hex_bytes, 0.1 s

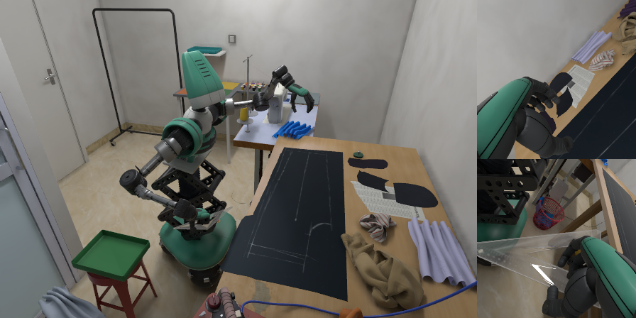R -192 948 996, 1 100 -1, 49 0 87, 20, tips 17 22 107, 17 70 108, 6 45 64, -10 42 57, -22 41 52. L 317 550 1420, 17 98 -12, -82 21 54, 57, tips 15 -10 124, 21 -82 126, 4 -83 125, -13 -83 121, -28 -85 109. Base. Camera 1731, -1 51 86, 100 1 0

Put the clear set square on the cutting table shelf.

8037FD89A800800800F1E800800800800800800800800800800800800800800800800800800800800800687800800800800800800800800800800800800800800800800800800
